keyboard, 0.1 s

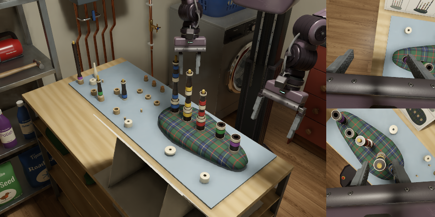R 92 602 1029, 0 96 -29, -100 0 -1, 47. L 320 614 736, -25 94 -24, -69 0 73, 110. Base. Camera 903, 0 60 80, 100 0 0

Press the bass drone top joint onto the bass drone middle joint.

R> a9 r11 w3 e1
